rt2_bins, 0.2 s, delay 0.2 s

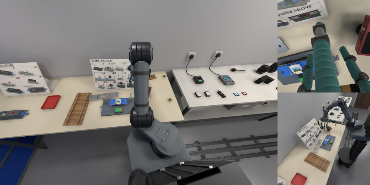R 565 56 126, 8 11 -99, 28 -96 -9, 74. Base. Head -13 54. Camera 12 152 760, 58 -14 -80, -23 -97 0

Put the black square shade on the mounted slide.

0 147 91 125 161 138 96 108 128 128 128 128 128
